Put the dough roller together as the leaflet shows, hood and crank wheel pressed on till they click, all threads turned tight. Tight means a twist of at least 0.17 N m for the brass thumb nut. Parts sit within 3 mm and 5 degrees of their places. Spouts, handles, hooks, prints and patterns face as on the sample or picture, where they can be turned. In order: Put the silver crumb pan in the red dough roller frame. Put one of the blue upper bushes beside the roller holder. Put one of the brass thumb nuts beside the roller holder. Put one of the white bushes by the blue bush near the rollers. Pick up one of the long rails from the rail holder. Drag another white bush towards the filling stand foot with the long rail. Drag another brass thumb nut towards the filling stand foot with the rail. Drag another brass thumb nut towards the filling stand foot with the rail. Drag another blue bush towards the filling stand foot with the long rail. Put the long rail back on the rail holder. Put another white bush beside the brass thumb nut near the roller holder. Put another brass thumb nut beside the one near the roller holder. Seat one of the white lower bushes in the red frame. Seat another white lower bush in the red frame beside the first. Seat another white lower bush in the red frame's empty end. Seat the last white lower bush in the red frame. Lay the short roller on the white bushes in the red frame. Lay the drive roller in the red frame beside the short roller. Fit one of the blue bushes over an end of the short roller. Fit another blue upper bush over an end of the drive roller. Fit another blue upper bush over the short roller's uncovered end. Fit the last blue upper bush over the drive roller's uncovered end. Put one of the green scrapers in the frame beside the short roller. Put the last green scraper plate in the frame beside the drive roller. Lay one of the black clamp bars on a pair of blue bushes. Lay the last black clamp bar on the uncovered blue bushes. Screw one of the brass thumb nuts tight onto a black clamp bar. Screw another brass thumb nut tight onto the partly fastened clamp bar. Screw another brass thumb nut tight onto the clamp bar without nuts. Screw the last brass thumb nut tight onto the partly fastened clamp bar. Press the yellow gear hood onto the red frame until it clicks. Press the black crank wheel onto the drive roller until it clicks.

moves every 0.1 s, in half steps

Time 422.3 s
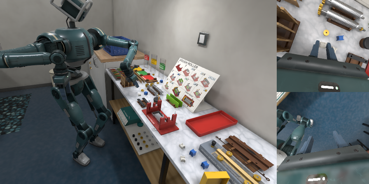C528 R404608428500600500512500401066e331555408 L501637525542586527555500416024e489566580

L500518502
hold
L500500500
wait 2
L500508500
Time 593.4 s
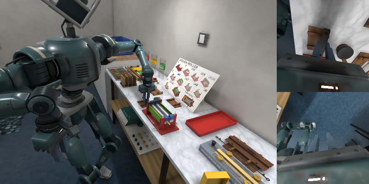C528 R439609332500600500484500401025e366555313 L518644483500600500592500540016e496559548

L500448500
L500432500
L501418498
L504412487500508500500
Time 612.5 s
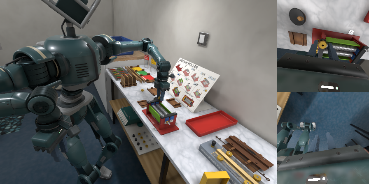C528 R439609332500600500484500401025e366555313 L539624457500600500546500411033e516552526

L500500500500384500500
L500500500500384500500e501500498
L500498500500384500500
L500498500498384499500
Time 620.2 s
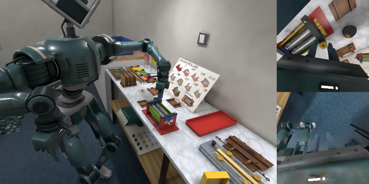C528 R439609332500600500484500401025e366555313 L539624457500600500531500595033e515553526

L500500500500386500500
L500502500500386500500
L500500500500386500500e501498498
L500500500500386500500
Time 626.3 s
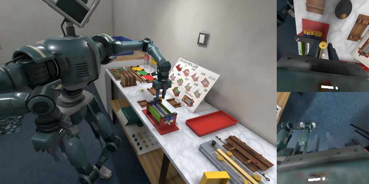C528 R439609332500600500484500401025e366554313 L539624457500600501588500547033e516553526

Re500502500 L500500500498384499500e499498502
L500500500500384500500
L500500500500384500500
L500500500500384500500
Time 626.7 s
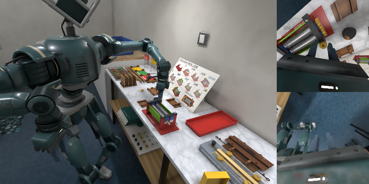C528 R439609332500600500484500401025e366555313 L539624457500600500524500597033e515553526

Re500502500 L500500500499382502500e500498500
L500500500499384502500
L502500501500384500500
L500500500500384500500
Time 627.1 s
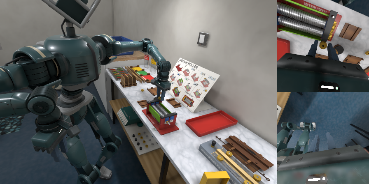C528 R439609332500600500484500401025e366555313 L539624457500600500443500582033e515553526

L500500500500386500500e500498500
L500500500500402500500
L500500500500424500467
L500500500500456500500
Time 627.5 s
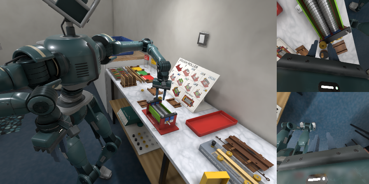C528 R439609332500600500484500401025e366554313 L539624457500600500403500526033e515553526

hold
hold
hold
hold
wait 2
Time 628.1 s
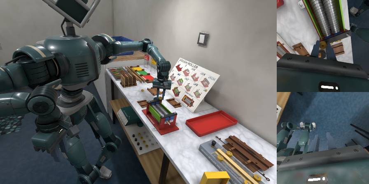C528 R439609332500600500484500401025e366555313 L539624457500600500402500519022e515553526

L500500500500528500500
L500500500500558500500
L500500500500588500500
L500500500500604500500e499494497
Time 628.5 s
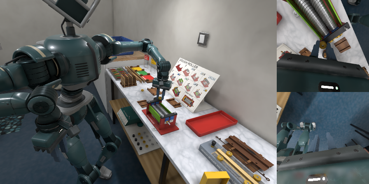C528 R439609332500600500484500401025e366554313 L539624457500600500416500554022e515554526

L500500500500614500500
L500500500500616500500
L502500501500616500500
L502500501500616500500e501496498
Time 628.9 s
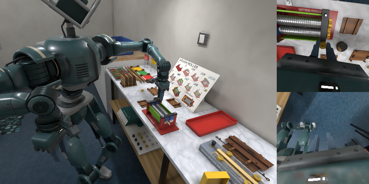C528 R439609333500600500484500401025e366555313 L539624457500600500482500598022e515553526

L502500501501616498500
L503500499501616498500
L503500499500616500500
L503500499500616500500e501496498
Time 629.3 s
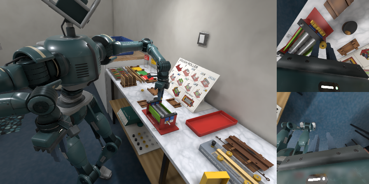C528 R439609333500600500484500401025e366555313 L539624457500600500561500579022e515553526

L503500499501618498500
L503500499501616498500
L503500499500616500500
L501500498500618500500e501496498
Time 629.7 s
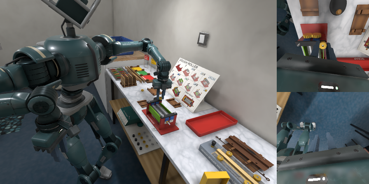C528 R439609333500600500484500401025e366555313 L539624457500600501600500507022e515553526

L501500496500618500500
L501500496500616500500
L501500496498616499500
L501500496498616499500e501496498
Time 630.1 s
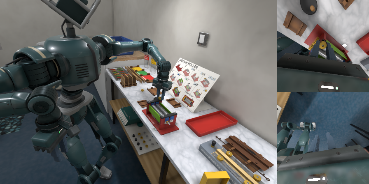C528 R439609333500600500484500401025e367556313 L539624457500600501571501430022e515553526

L501500498500616500500
L501500498500616500500
L499500497500616500500
L499500497500616500500e500496500
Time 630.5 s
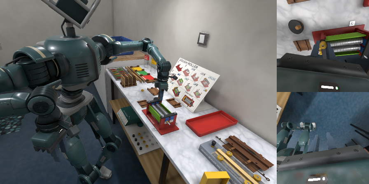C528 R439609332500600500484500401025e366555313 L539624457500600501496501400022e516552526

L499500497500618500500
L499500497500614500500
L499500497498596499500
L499500497500576500511
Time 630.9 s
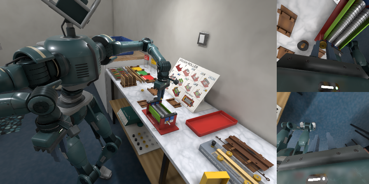C528 R439609333500600500484500401025e366555313 L539624457500600501426500433022e516552526

L499500497500544500500
L501500498500516500500
hold
L499500502500496500500e500494500
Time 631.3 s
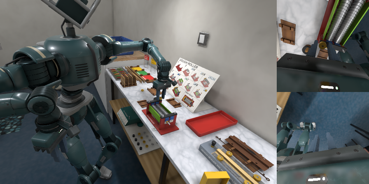C528 R439609332500600500484500401025e366555313 L539624457500600501414500449033e516552526

L497500501500472500500e500492500
L500500500498442499500
L500502500500412500500
L500500500500394500500
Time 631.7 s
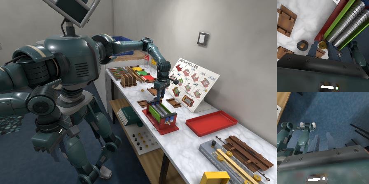C528 R439609332500600500484500401025e366554313 L539624457500600500439500421033e516552526

L500500500500384500500
Re500502500 L500500500500382500500e499496502
L502500501500384500500
L502498501498384499500
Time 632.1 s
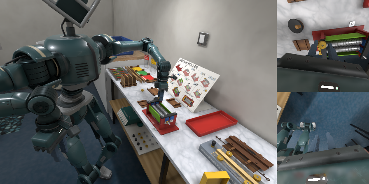C528 R439609332500600500484500401025e366555313 L539624457500600501518501402033e516552526

L500500500498382499500
Re500502500 L499500502500382500500e500498500
L500500500499382502500
L501500498500382500500
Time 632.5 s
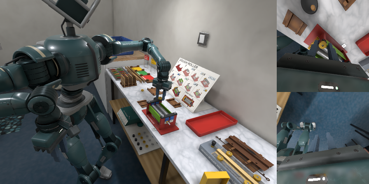C528 R439609332500600500484500401025e366555313 L539624457500600500586500449033e515552526

L500500500500382500500
L500500500500386500500e500498500
L500500500498402499500
L500500500498424499467
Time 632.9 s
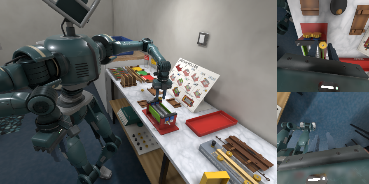C528 R439609332500600500484500401025e366555313 L539624457500600500597500526033e516552526

L500500500500456500500
hold
L500500500
hold
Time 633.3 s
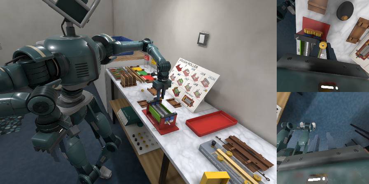C528 R439609332500600500484500401025e366555313 L539624457500600500590500544023e515553526

hold
L500500500500528500500
L500500500500560500500
Re500502500 L498500499500588500500e500494500
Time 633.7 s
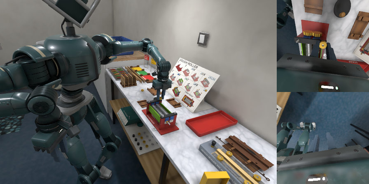C528 R439609332500600500484500401025e366555313 L539624457500600500597500525022e515553526

L498500499500606500500
L498500499500616500500
L498500499500618500500
L498500499500618500500
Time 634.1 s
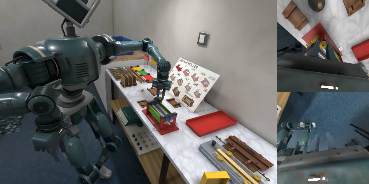C528 R439609333500600500484500401025e366555313 L539624457500600500586500448022e515553526

L498500499500618500500e501494498
L498500499501618498500
L498500499501618498500
L498500499500618500500
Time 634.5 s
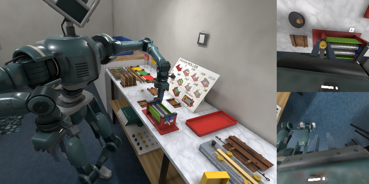C528 R439609333500600500484500401025e366555313 L539624457500600500517500401022e515552526

L498500499500616500500
Re500502500 L498500499500618500500e501496498
L498500499500614500500
L498500499500600500500
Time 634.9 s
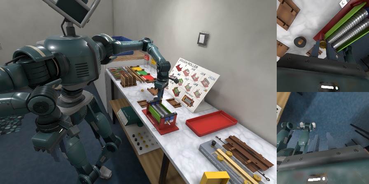C528 R439609332500600500484500401025e366555313 L539624457500600500438500422022e515552527

L498500499501578498511
L498500499501544498500
hold
hold
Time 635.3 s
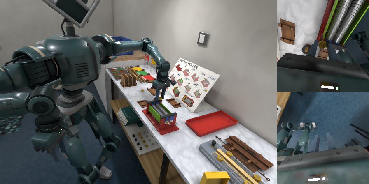C528 R439609332500600500484500401025e366555313 L538624457500600500414500449033e515552527

L500500500500496500500
L500500500500472500500
L500500500500442500500
L502500501499414502500e501496498
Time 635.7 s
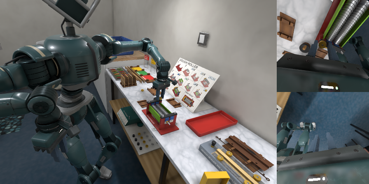C528 R439609332500600500484500401025e366555313 L538624457501600500426501433033e515552527

L502500501499394502500
L500500500500386500500
L500502500500384500500
Re500502500 L500500500500384500500e501498498
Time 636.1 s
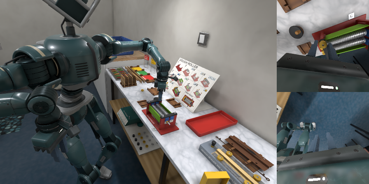C528 R439609332500600500484500401025e366555313 L538624457500600500496500400033e515553526

L500500500500382500500
L501498498500382500500
L500500500500384500500
Re500502500 L500500500498384499500e500498500
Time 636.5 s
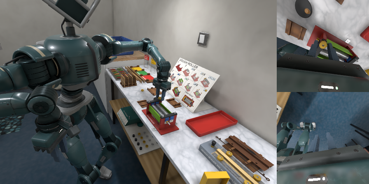C528 R439609332500600500484500401025e366555313 L539624457500600501572501431033e515553526

L500500500498386499500
L500500500500402500500
L500500500499424502467
L501500498500456500500
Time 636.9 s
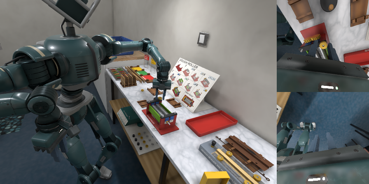C528 R439609332500600500484500401025e366555313 L539624457500600500600500494029e515553526

hold
hold
hold
hold
L498500499500526500500
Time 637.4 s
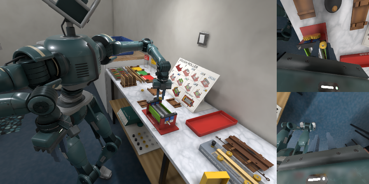C528 R439609332500600500484500401025e366555313 L539624457500600501600500502022e515553526

L498500499500556500500
Re500502500 L498500499500582500500e500494500
L498500499500598500500
L498500499500606500500
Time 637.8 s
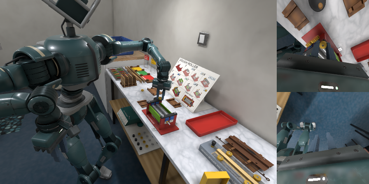C528 R439609332500600500484500401025e366555313 L539624457500600500587500451022e515552526

L498500499500606500500
L498500499500606500500e501498498
L498500499500604500500
L498500499500592500500
